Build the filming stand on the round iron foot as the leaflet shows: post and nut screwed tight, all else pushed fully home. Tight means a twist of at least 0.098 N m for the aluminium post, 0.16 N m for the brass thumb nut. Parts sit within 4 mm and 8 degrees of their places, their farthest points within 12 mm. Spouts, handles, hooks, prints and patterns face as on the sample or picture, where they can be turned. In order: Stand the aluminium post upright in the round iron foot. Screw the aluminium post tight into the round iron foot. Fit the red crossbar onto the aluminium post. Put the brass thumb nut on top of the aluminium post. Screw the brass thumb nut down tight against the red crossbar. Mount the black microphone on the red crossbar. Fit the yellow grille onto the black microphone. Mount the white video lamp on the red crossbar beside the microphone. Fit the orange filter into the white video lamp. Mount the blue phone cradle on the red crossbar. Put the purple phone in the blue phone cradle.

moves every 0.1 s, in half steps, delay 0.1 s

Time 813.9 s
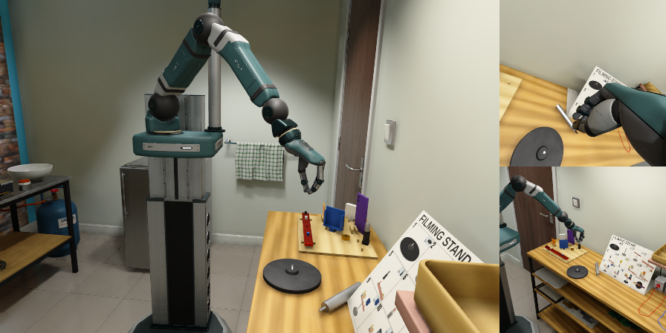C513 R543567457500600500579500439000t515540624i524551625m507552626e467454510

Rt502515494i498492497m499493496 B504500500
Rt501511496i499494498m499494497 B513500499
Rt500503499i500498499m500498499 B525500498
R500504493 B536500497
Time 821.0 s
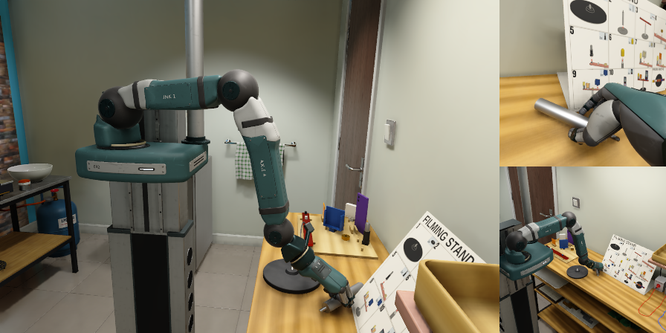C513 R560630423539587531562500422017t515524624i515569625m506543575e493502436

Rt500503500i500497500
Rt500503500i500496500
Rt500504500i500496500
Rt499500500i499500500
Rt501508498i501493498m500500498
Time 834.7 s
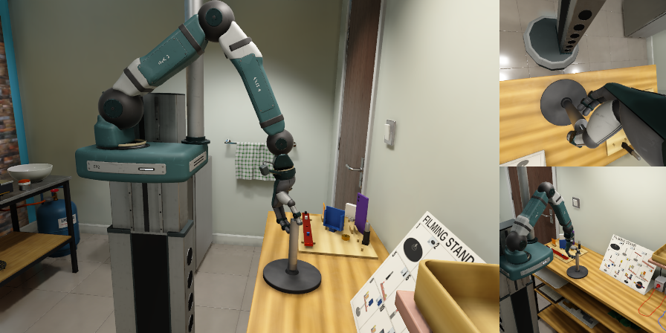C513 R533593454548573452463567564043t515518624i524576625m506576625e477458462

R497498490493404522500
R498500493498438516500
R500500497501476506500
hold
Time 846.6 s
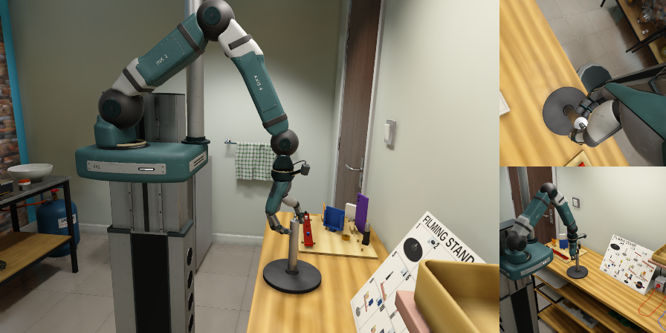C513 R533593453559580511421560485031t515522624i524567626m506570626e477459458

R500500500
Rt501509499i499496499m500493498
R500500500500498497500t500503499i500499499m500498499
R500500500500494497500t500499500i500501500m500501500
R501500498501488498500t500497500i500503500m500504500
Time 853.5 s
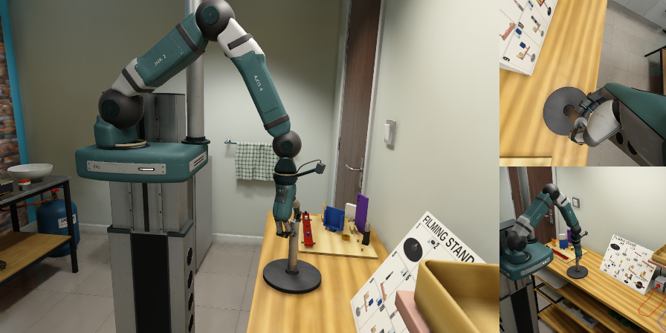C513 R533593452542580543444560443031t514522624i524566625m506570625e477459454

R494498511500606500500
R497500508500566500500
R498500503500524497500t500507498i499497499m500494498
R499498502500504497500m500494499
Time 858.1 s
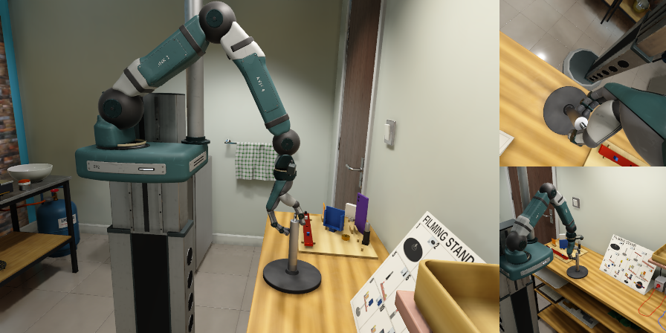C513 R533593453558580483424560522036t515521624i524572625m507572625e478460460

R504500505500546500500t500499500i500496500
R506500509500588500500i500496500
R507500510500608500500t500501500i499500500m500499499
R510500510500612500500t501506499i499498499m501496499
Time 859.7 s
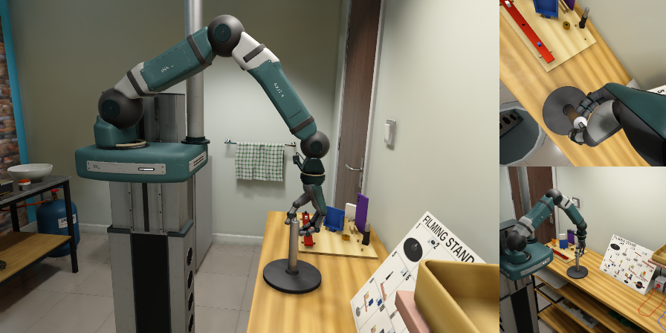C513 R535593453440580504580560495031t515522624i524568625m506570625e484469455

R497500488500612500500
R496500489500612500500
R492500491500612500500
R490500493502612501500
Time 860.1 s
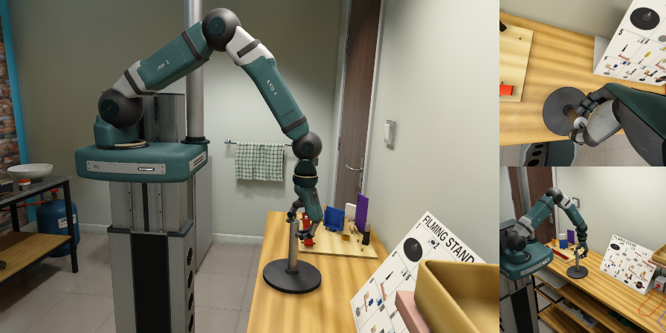C513 R534593452468580550544560433031t514522624i524567625m506569624e481465451

R491500496502612501500
R490500497502612501500
R489500501502612501500
R489500504502612501500
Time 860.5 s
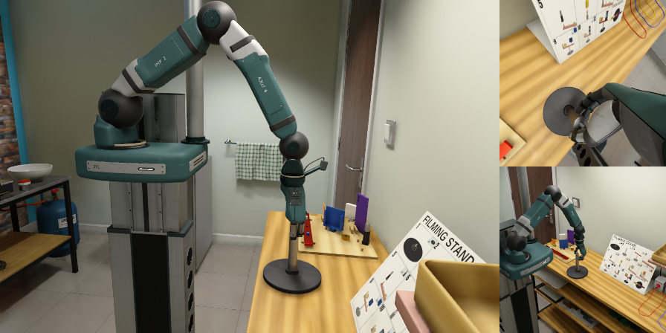C513 R534593452510580559488560421031t514522624i524567625m506570624e479462452

R491500506502612501500
R491500508500612500500
R493500510500612500500t504512498i499496499
R496500509500604500500
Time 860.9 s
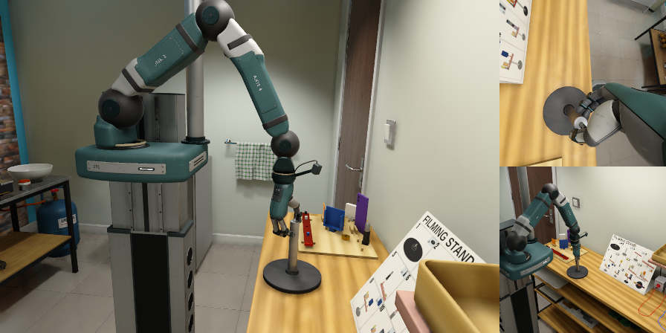C513 R533593453550580533434560456031t513523624i524567625m506570624e477459455

R498500506500566500500
hold
hold
hold
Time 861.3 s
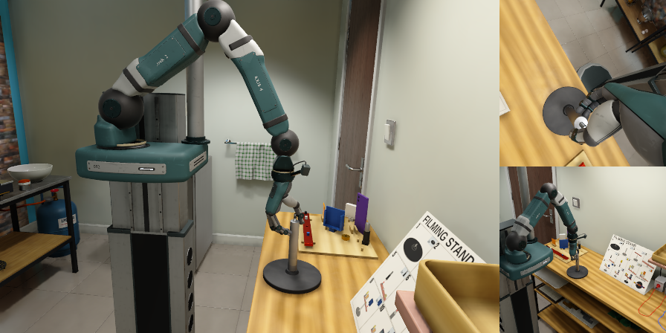C513 R533593453559580511421560485031t514523624i524568625m506570624e477459458

Rt502506499i499498499m500497499
R500500497500494497500t500499500i500499500m500499500
R500500497500488497500t500498500i500502500m500502500
R501500496501476498500t500496500i500504500m500505500
R502500494500442500500i500505500m500505500
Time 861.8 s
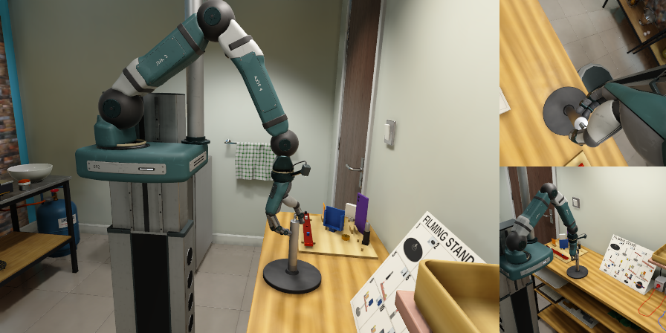C513 R533593453559580513422560482033t513521624i524568625m506570624e477459458

R504500491500408500500m500502500
R507500490500390500500t501499500i500504500
R509500492500386500500m500500501
R509500494500386500500m500501501
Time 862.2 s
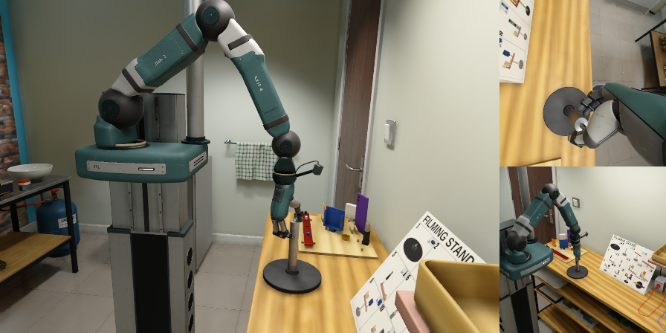C513 R533593452541580544445560442041t514518624i524574625m506575624e478460454

R512500497500386500500
R513500500501386498500
R512500504501386498500t501500500
R511500506500386500500
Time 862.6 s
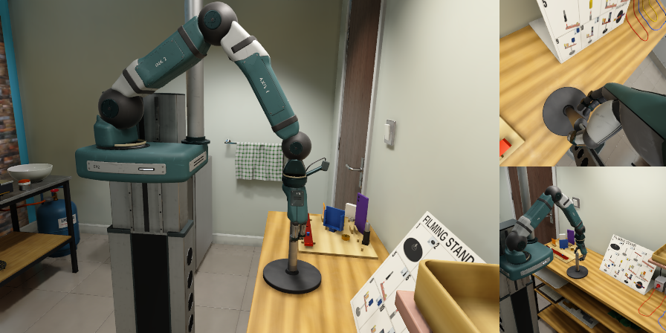C513 R534594452488580559515560422042t514518624i524575625m506575625e480464451

R510498507500386500500
R508500509500386500500
R507500510501386498500
R504500511500388500500
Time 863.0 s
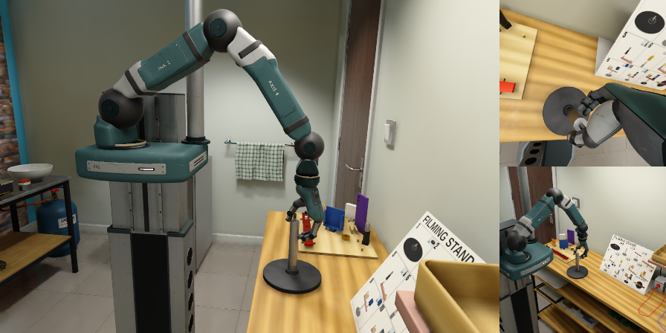C513 R535593452451580536564560453042t515518624i524575625m506575625e483467452

R503498512500388500500
R497500513500386500500
R495500514500386500500
R493500512500386500500
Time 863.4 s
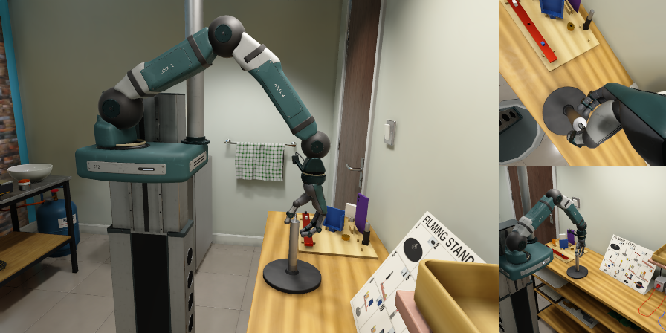C513 R535593453443580482576560524042t515518624i524575625m506575625e485469457

R491500508500386500500
R490500507500386500500
R488498506500388500500
R488498503500388500500
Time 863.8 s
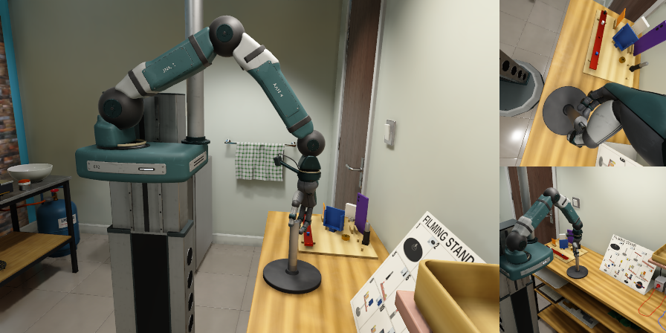C513 R534594454476580445532560573042t515518624i524575625m506575625e483466461

R486500499500386500500
R487500497500386500500
R488500496500394500500
R492500497500434500500
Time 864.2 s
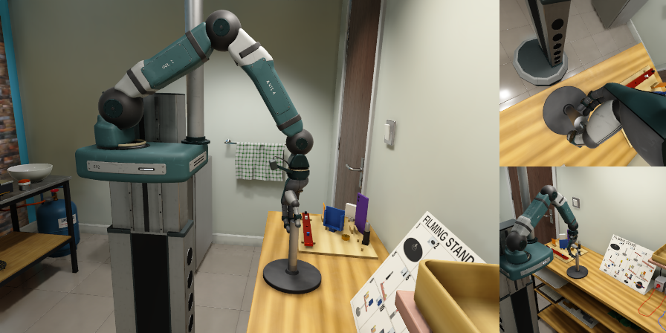C513 R533593454525580445468560573042t515518624i524575625m506575625e480463463

R498498499500476500500
R500500500
hold
hold
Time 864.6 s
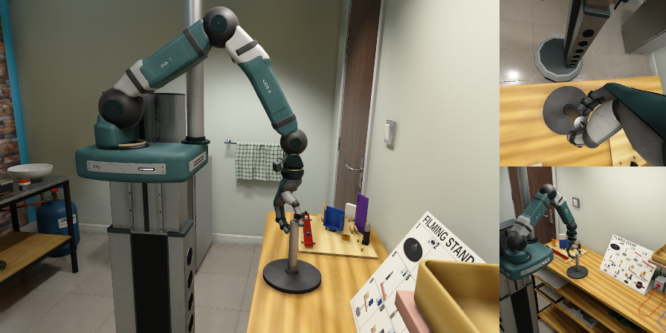C513 R533593454535580451454560565042t515518624i524575625m506575625e480462462

hold
Rt500505500i500495500m501495500
R497502500
Ri500495500m500495500
R499500502500506500500t500499500i500495500m500495500
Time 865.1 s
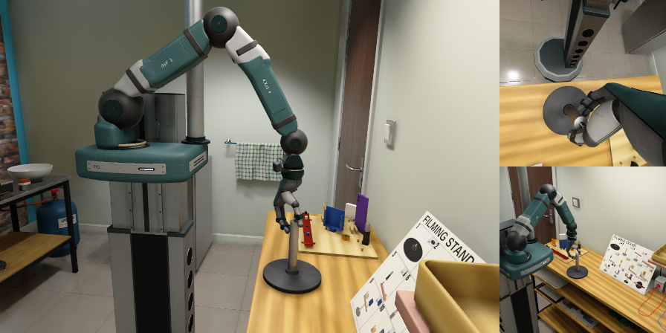C513 R533594454535580451454560565035t515521624i524571625m507571625e480462462

R503500502500544500500i500495500m500500499
R509500504500586500500i500495500m500500499
R513500503500606500500i500498500
R513500500500610500500t501507499m500496499
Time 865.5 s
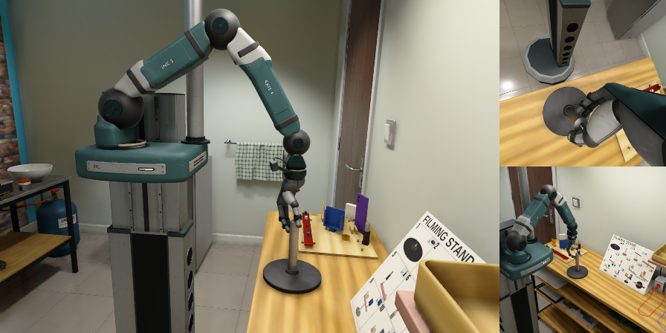C513 R533594454517580442477560576034t515519624i524567625m507571625e481464463

R514500498500610500500t501511498i499496499m500494499
R514500495500610500500t501513497i499495498m500493498
R512500491500610500500t500510498
R510500490500610500500t500511498m500492498
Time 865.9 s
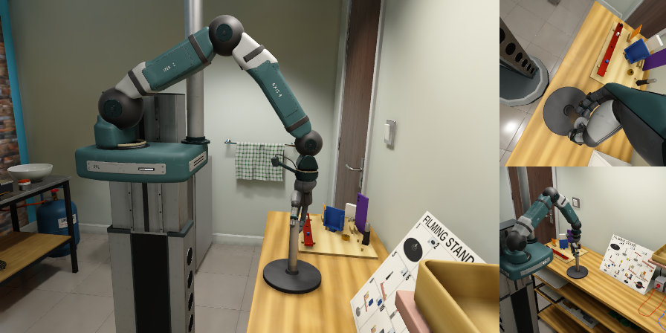C513 R534594454470580448539560569031t516522624i524566625m507571625e484468461

R507500488500610500500t500512498i498494499
R505500486500610500500t500514497i498493498m499491497
R503500487500610500500
R500500487500610500500
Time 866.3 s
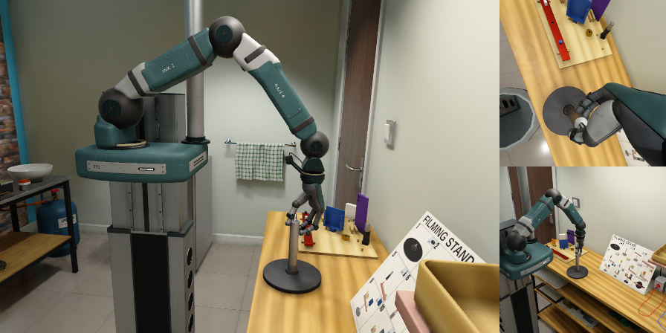C513 R535594453441580486578560519031t516522624i524566625m506570625e485469456

R498500486500610500500t499514497
R495500486502602501500
R496500492500564503500
R498500496500524503500
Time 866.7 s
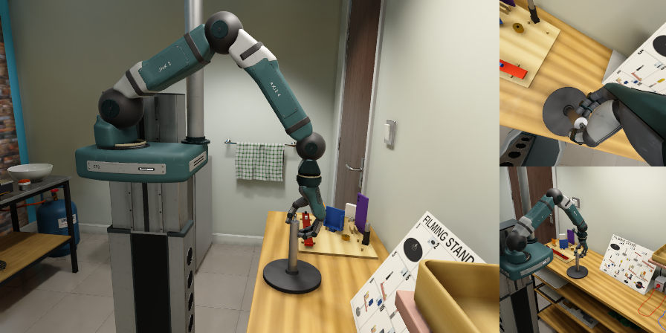C513 R535594453450580532568559458030t516522624i524566625m506570625e483467453

hold
hold
R496500495502536501500t499515497m500491498
R493500492502570501500t499516496i499493498
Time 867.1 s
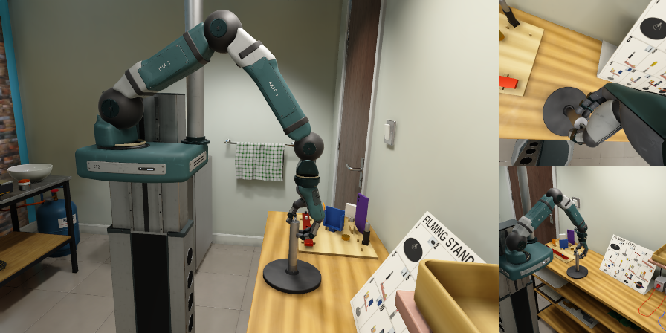C513 R535594453453580537563560450030t516522624i524566625m506570625e483466452

R492500494502554501500
Rt500517496
R498500499500502503500
hold
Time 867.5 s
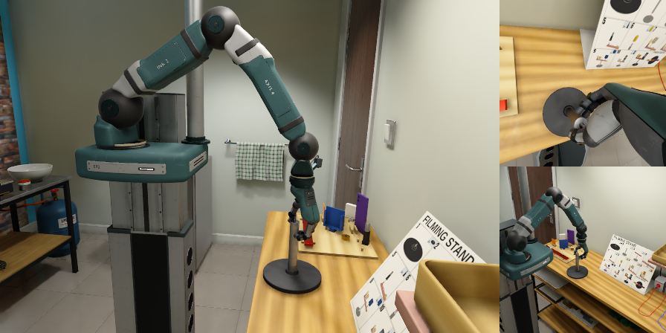C513 R534594452469580551543559432030t515522624i524565625m506569625e481465451

R497500498500504503500t499517496m500490497
R494500498500536503500t499518496
R491500496502564501500
R492500497502548501500
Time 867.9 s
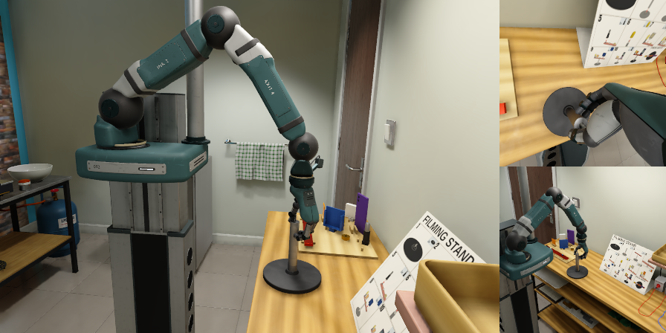C513 R534594452475580554535560428030t515522624i524565625m506570625e481464451

R496500499500518503500t499516497i499494499m500491497
Rt500518496i499493499m500490497
hold
R496500499500506500500t500519495i499493498
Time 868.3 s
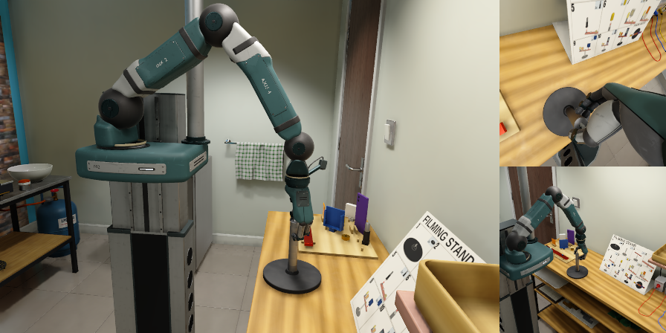C513 R534594452487580559518560422030t515522624i524565625m506570625e480463451

R493500500500536500500m500489496
R490500500500562503500
R493500500500548503500t500519495
R496500499
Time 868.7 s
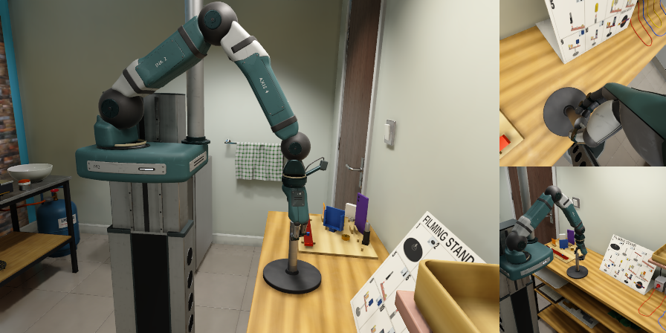C513 R534594452502580560499560420030t514522624i524565625m506570625e479462452

hold
hold
R492500501500534500500t501520495i498492498m500488496
R489500501500564500500
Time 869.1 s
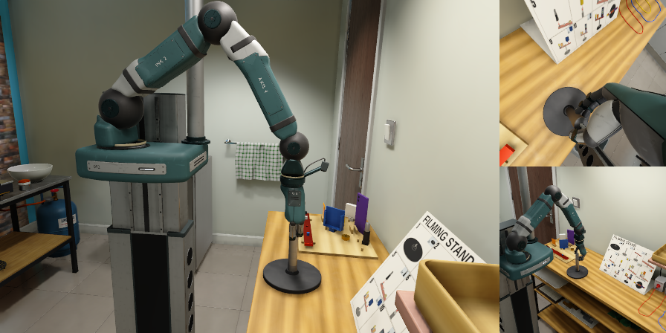C513 R534594452507580560492560421030t514522624i524565625m506570625e479462452

R490500503500548500500
R494500501500518500500
hold
Rt504521495
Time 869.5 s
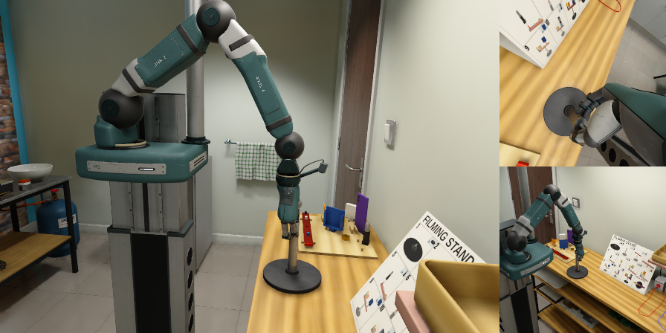C513 R534594452525580555468560427030t512522624i524565625m507570625e478461453

R496500502500506500500
R492500504500534500500t504522495m499487496
R491500506500560500500i498492497
R492500504500546500500t505522494
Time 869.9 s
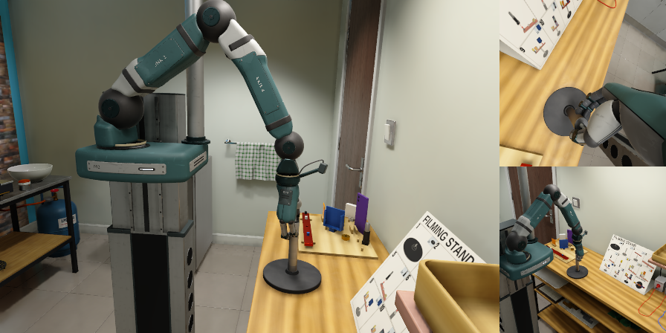C513 R534594452531580552460560431030t512522624i524565625m507570625e478460453

R495500504500518500500
hold
Rt508522494m499486495
R496500499500498500500t507518496i499494498m500489496
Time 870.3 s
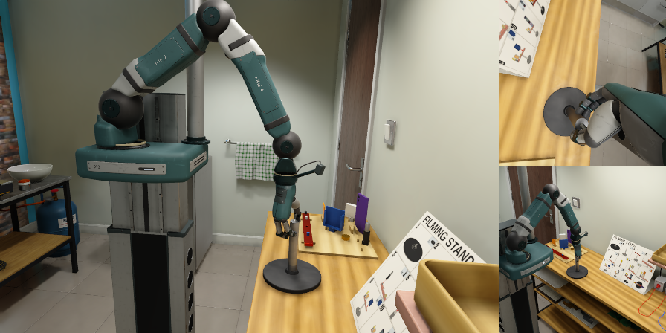C513 R534594452540580545447560441030t511522624i524564624m507570625e478460454

R497500498500478500500t502507499i500498500m500496499
R501498496500456500500t499499500i500501500m500501500
R501498496500462500500t499498500i500503500m500504500
R499498494t498496500i500505500m500507501
